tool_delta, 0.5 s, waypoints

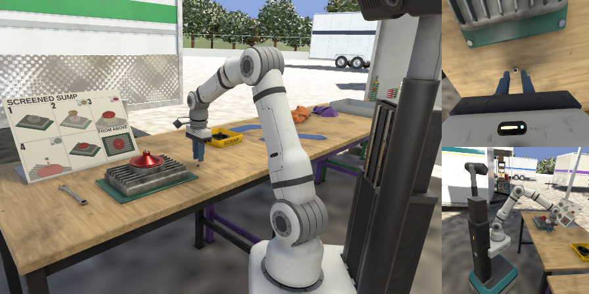R -76 422 1114, 0 100 0, -61 0 79, 24. Base. Camera 461, 1 32 95, 100 -3 0

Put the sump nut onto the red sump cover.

R500500522
